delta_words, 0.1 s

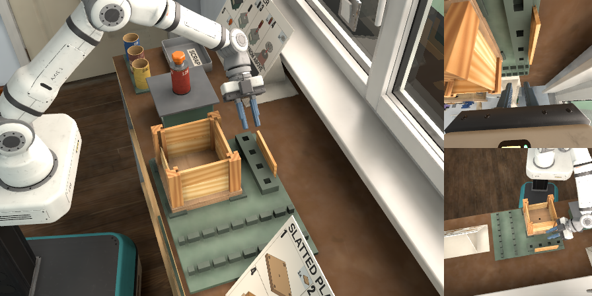R 62 967 983, 22 65 -73, 95 1 30, 24. Camera 1138, -1 73 68, 100 2 0

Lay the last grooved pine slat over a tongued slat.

R right 35 down 36 away 10 tipaway 1
